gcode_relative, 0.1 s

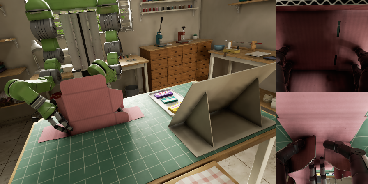R 498 -114 32, -1 57 -82, -100 -3 -1, 37, tips 19 -43 148, 18 10 140, -18 73 145, -18 -71 146. L 518 73 16, 11 0 -99, 1 100 0, 126, tips 19 75 146, 18 -75 146, -18 -74 147, -18 74 147. Base. Camera 1206 88 453, -89 19 -41, 25 96 -9

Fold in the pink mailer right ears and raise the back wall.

T1 G91 G1 X0.0 Y0.0 Z0.0 A0.0 B0.0 C0.0 S61.2
T1 M100 (thumb) -0.1 -4.8 0.0
T1 M100 (index) 0.0 4.8 0.6
T1 M100 (middle) 0.0 6.6 -1.5
T1 M100 (ring) 0.0 -6.8 -1.5
T2 G91 G1 X0.0 Y0.0 Z0.0 A0.0 B0.0 C0.0 S119.7
